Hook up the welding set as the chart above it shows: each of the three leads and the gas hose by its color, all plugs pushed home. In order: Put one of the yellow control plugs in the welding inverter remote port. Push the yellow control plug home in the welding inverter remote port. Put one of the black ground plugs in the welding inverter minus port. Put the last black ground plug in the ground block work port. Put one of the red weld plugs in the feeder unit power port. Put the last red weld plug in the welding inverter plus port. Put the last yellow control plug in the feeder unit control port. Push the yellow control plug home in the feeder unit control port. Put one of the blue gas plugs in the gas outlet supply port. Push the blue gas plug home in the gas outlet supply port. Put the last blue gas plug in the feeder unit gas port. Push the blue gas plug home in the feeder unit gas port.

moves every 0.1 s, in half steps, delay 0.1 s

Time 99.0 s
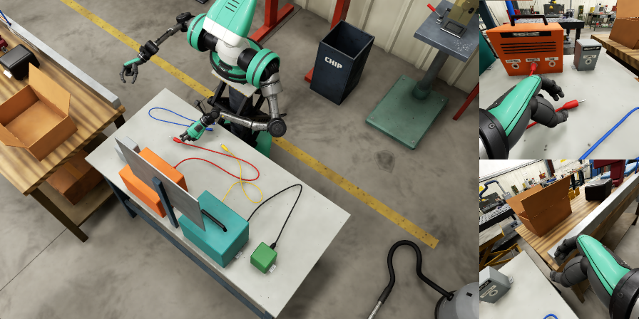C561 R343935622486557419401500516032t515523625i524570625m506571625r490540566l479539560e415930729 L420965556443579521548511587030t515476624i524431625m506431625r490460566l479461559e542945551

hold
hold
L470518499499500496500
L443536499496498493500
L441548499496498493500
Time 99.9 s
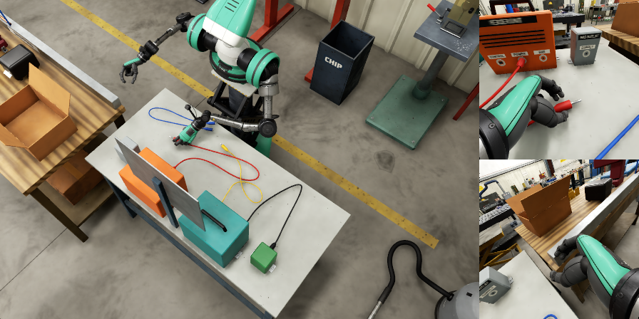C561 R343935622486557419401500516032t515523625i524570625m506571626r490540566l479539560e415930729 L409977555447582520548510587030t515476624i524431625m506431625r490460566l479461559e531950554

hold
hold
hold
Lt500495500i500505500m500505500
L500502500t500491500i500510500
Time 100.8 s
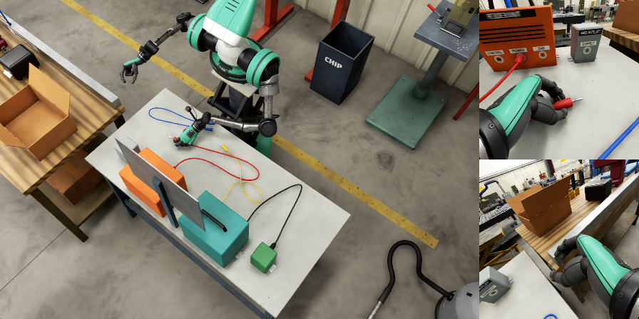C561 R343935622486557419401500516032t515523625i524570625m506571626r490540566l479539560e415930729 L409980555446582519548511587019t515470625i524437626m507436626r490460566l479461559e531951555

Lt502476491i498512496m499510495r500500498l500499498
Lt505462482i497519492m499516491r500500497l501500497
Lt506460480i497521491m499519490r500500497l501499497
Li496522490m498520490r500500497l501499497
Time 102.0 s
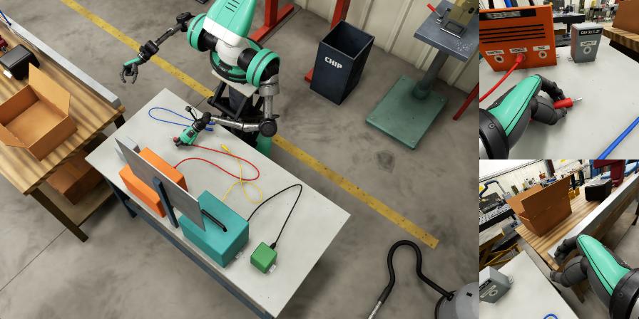C561 R344935622486557419401500516032t515523625i524570625m506571625r490540566l479539560e415930729 L409980555446582519548511587015t515468624i524439625m506438625r490459557l478459552e531951555

L514480488500494500500t503473489
L523462478501492502500t502476491i497513495m500511496r499499499
L532446470503490500500t501483494i498510496m500507497r499499499
L540442463503486500500
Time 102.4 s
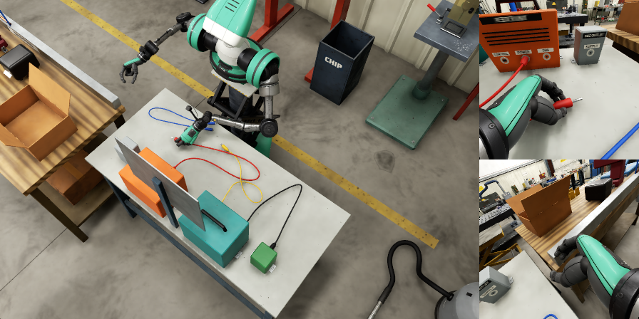C561 R343935622486557419401500516032t515523625i524570625m506571625r490540566l479539560e415930729 L411976553446582518545510589015t515468624i524439626m506437625r490458556l478458551e533949553

L546444458501484502500t502481493i499511496m500508496
L555456450501480502500t503474490i498514495m500511495r500499500
L565468438503476500500t504465484i497518492m499516492e554472485
L576480429503472500500t504467485i497518493m499515493e562468486
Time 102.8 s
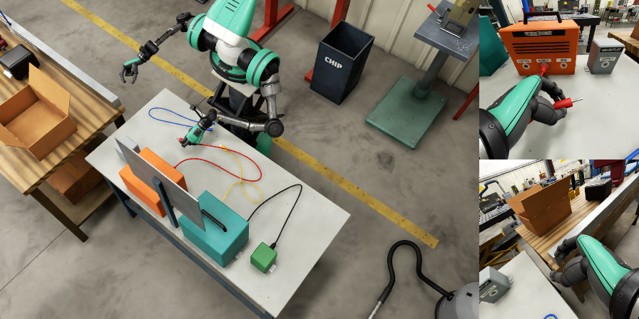C561 R343935622486557419401500516032t515523625i524570625m506571625r490540566l479539560e415930729 L420966544443581513534509593015t515468624i524439625m507437625r490457556l478458551e540946551

L582484424504472502500t505464483i497520492m499517492e567464489
L582488424504472502500t505462480m499518491e567464495
L581488422503470500500t505466484i497518493m498516493e564460498
L582488424503470500500t505465483m498516492e560456499
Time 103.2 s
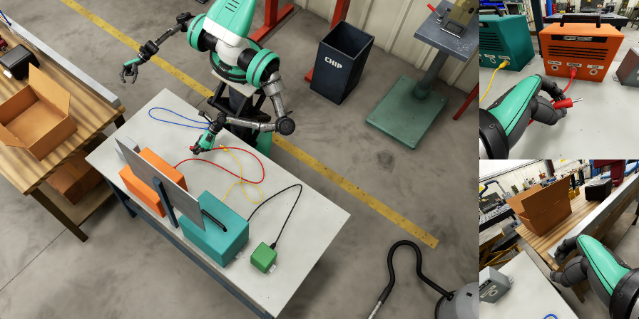C561 R343935622486557419401500516032t515523625i524570625m506571626r490540566l479539560e415930729 L437962529441580504515507599014t515468624i525439625m508438625r490457556l478458551e554939549

L582488424503470500500t504471488i496515494m498514494r500500499e558452497
L582490424504470502500t503477491i496512495m499511495e556448497
L581490422504470502500t502480493i497511496m498509496e551444498
L582492421503470500500t503478492i498513496m499510496
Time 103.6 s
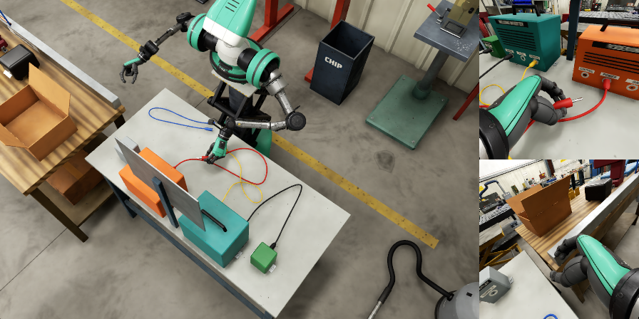C561 R343935622486557419401500516032t515523625i524570625m506571625r490540566l479539560e415930729 L453960513440580493494504600015t515468624i524439625m507438625r490457556l478458551e566929549

L582494421503470500500t503473490i498515495m499512495
L582496424503470500500t503468486i497517493m500514493
L582496424503470500500t502470487i497516494m500512494
L584496422503470500500
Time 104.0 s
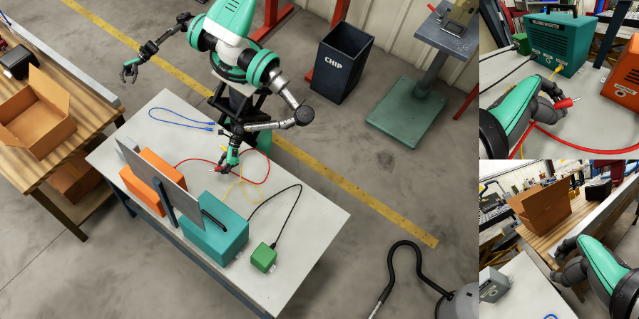C561 R343935622486557419401500516032t515523625i524570625m506571625r490540566l479539560e415930729 L470959497442580482473502596015t516468624i524439625m506438625r490457556l478458551e575917549

L581496422504470502500t503469486i498517493m499513494
L581498422504470502500
L581498422503470500500
L579496426503472500500t502470487i497516494m499512494
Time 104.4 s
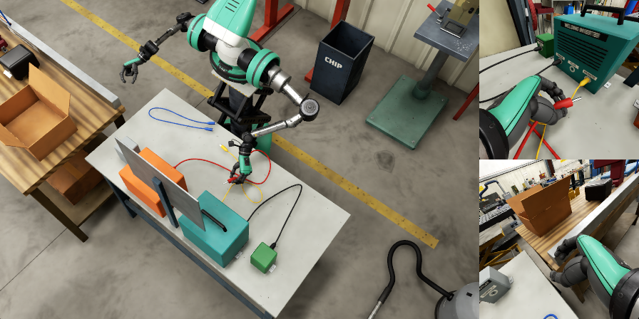C561 R343935622486557419401500516032t515523625i524570625m506571626r490540566l479539560e415930729 L487959481446580473453499588015t516468624i525439625m507438625r490457556l478458551e579905549

L570496434503474500500
L556498449501480502500t502471488i496515495m499512495
L537500466500486500500t501472488m499511495
L521498482t501472489
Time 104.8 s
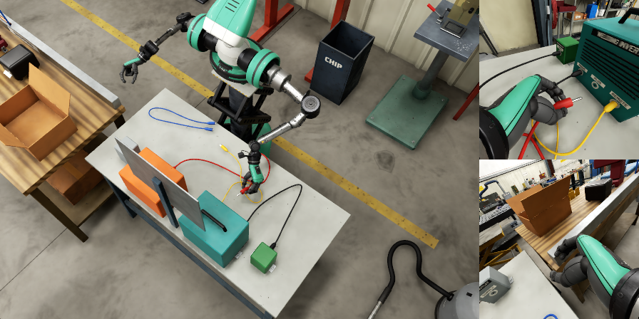C561 R343935622486557419401500516032t515523625i524570625m506571625r490540566l479539560e415930729 L502959468451580465438496579015t516468624i524439625m507438625r490457556l478458551e580899549

Lt501473489i498515494
Lt501474490m499510496
hold
L500500500
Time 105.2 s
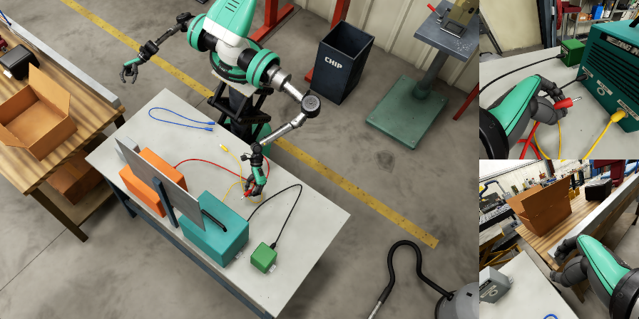C561 R343935622486557419401500516032t515523625i524570625m506571625r490540566l479539560e415930729 L505958465452580463436497577015t516468624i523439625m507438625r490457556l478458551e580899549

hold
Lt501473489i498514495
B501499501
Lt501472489
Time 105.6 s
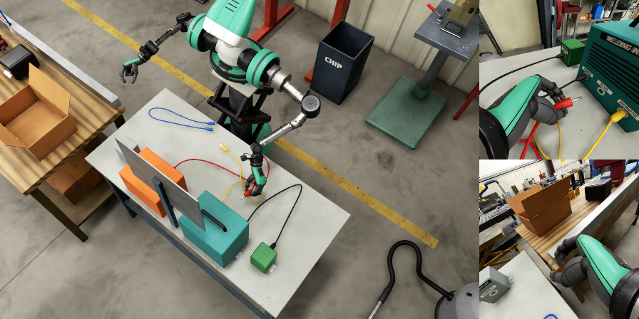C561 R343935622486557419401500516032t515523625i524570625m506571625r490540566l479539560e415930729 L505959465452580463436497577015t516469624i523439625m506438625r490457556l478458551e580899549

hold
hold
hold
hold
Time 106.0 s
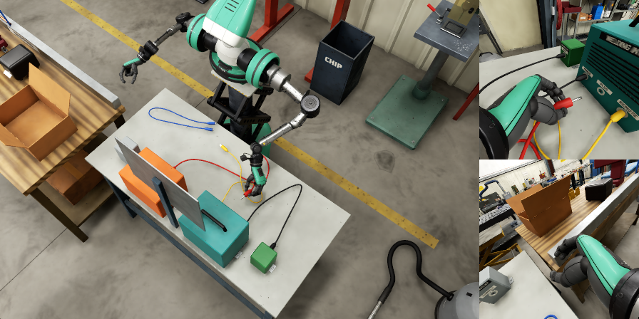C561 R343935622487557419401500516032t515523625i524570625m506571625r490540566l479539560e415930729 L505959465452580463436497577015t516468624i524439625m506438625r490457556l478458551e579899549

L487510482500494500500e484580500
L471524464501488502500e458636497
L458536454504486502500e430638489
L455532451503486500500t500473489e419598483
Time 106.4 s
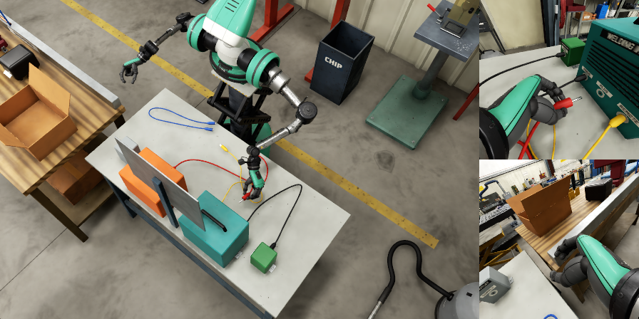C561 R343935622487557419401500516032t515523625i524570625m506571626r490540566l479539560e415930729 L501962460454580461432496573015t516468624i524439625m506438625r490457556l478458551e576913549

L454532453500484500500e414574479
L458530457500484500500
L472518471
L490506488500496500500
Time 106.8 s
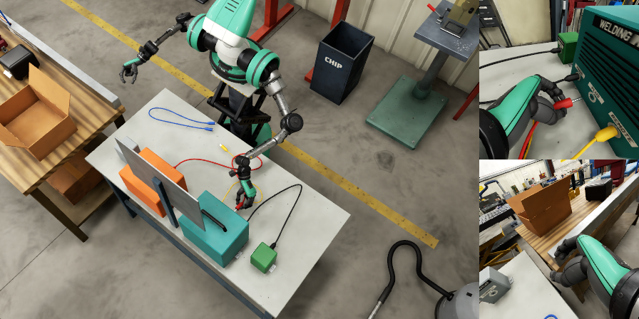C561 R343935622486557419401500516032t515523625i524570625m506571626r490540566l479539560e415930729 L493968451458581458425495566015t515468624i524439625m506438625r490457556l478458551e560929545

L500500497
Lt501475490i498513495
Lt501474490
Lt501477491i498512496m499510496
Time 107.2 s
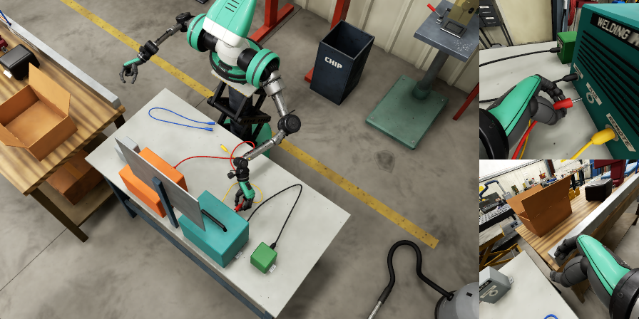C561 R343935622486557419401500516032t515523625i524570625m506571625r490540566l479539560e415930729 L492968450458581458424495565015t514468624i524439625m506438625r490457556l478458551e556931544

Lt502476491
Lt501477492m500509496
Lt501479492i499511496
hold
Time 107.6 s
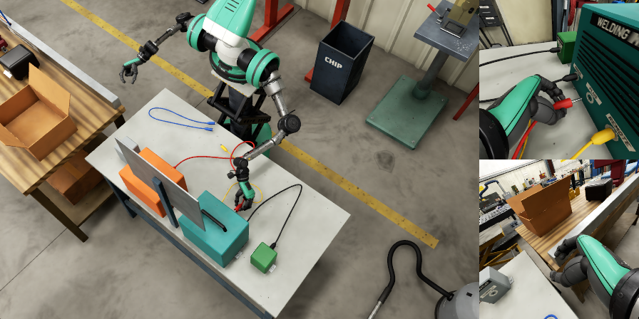C561 R343935622487557419401500516032t515523625i524570625m506571626r490540566l479539560e415930729 L492968450458581458424495565015t514468624i523439625m506437625r490457556l478458551e556931544

hold
Lt502477492i498511496
Lt502475491i498512496m499511496
Lt502474490m499511495
hold
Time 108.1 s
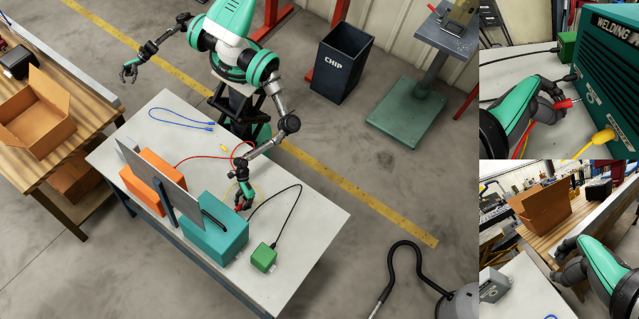C561 R343935622487557419401500516032t515523625i524570625m506571625r490540566l479539560e415930729 L492968450458581458424495565015t514469624i524439625m507437625r490457556l478458551e556931544

Lt502477491i497511496m499510495
Lt503475491i497512496
hold
Lt503475490i498513495m500511495
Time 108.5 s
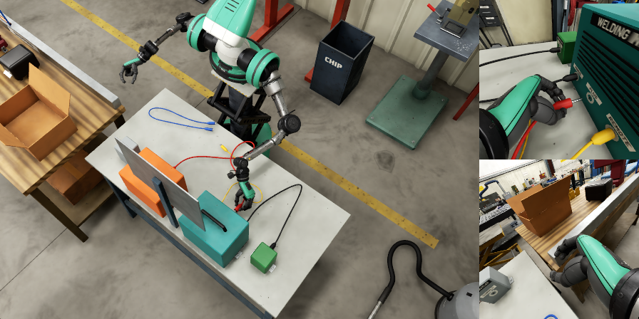C561 R343935622487557419401500516032t515523625i524570625m506571625r490540566l479539560e415930729 L492968450458580458424495565015t514468624i524439625m506438625r490457556l478458551e556931544

hold
L495502497503498497500t502476491m500510496
L486504493508494493500i498512496m499510496
L481504487508496493500t503476491
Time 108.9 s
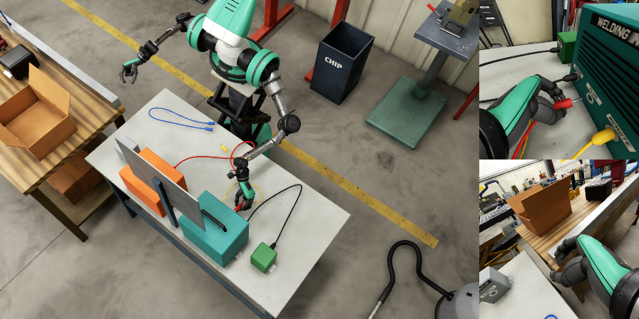C561 R343935622487557419401500516032t515523625i524570625m506571625r490540566l479539560e415930729 L492969450459581458424495565015t514468624i524439625m507437625r490457556l478458551e556931544

L480500486505498496500
L484500485t503473489i498514495m499512495
L488498486t503476491i498513496m500510496
L491498487t503474490i498514495m500511495
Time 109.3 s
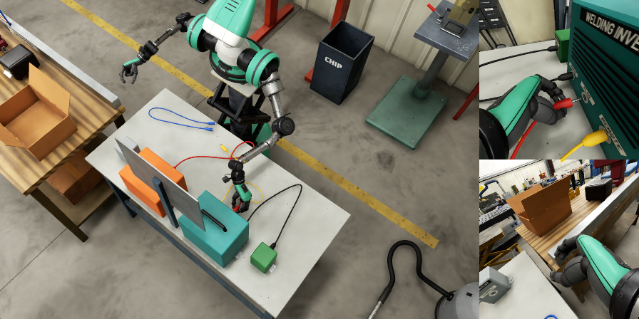C561 R343935622487557419401500516032t515523625i524570625m506571625r490540566l479539560e415930729 L488969447462584460422495563015t515468624i524439625m506438625r490457556l478458551e548932541

L491498489t502476491i498513496m500510496
L488498489t503472489i497514495m499512495
L490500488t504467485i496517493m499515493
L490498488t505463482i496519492m499517492
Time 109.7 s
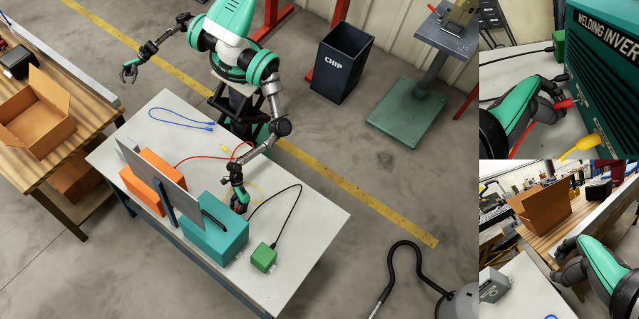C561 R343935622487557419401500516032t515523625i524570625m506571626r490540566l479539560e415930729 L486969444463584460422495563015t515468624i524439626m507437625r490457556l478458551e545932540

L487498488t506460479i497522490m499518491
L484500487
L484500487i496521491m498519491
L481500487i492517493
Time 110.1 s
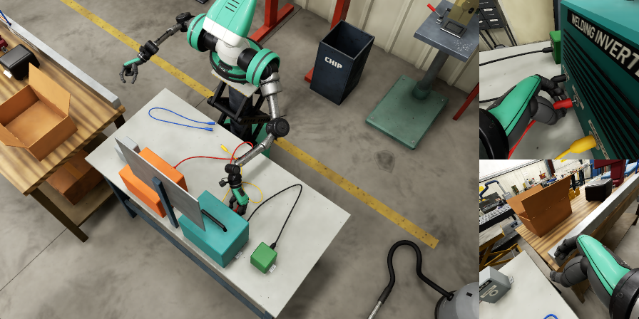C561 R343935622486557419401500516032t515523625i524570625m506571625r490540566l479539560e415930729 L485969442463584460422495562013t514468624i528442624m507437625r490457556l478458551e541932540

L480500486
L477502483t510460479m499519490
L476504481
L478506484t510461480i497518492m499520490
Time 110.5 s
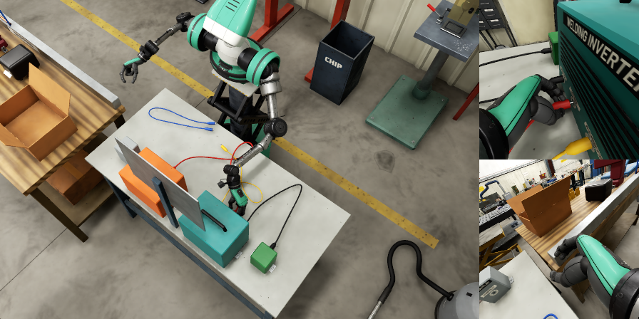C561 R344935622486557419401500516032t515523625i524570625m506571625r490540566l479539560e414930729 L483969441463584460422495562013t510467623i524441624m506437625r490457556l478458551e538932539

L484504490
hold
hold
hold
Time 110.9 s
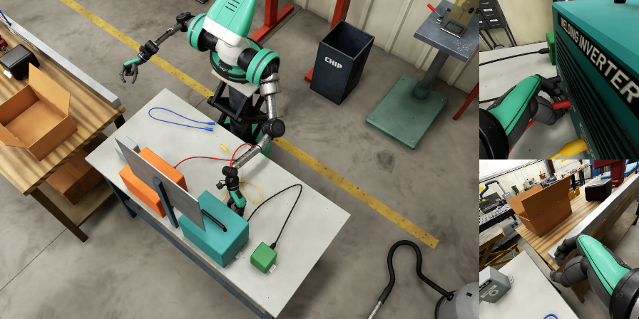C561 R344935622486557419401500516032t515523625i524570625m506571625r490540566l479539560e415930729 L482969439463584460422495562013t510467623i525442624m506437625r490457556l478458551e536931538

L492504497
L494504500
L497504500
L498502501t507469487i496513495m500515493
L498502501t502489497i498505499m500505498
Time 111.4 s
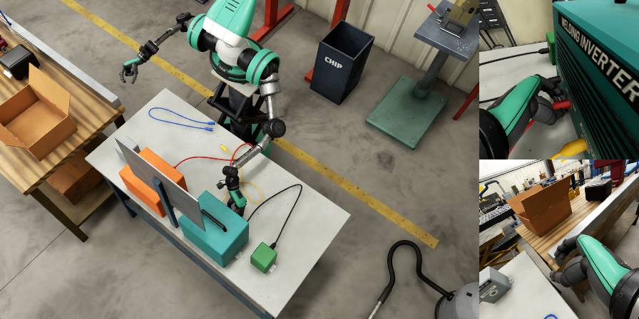C561 R343935622486557419401500516032t515523625i524570625m506571625r490540566l479539560e415930729 L482969439463584460422495562013t510467624i525442624m506437625r490457556l478458551e537931538

Lt499500500i501500500m499500500
Lt500501500i501499500m499499500
Lt500501500i500499500m500498500
Lt500501499i500498499m500498499
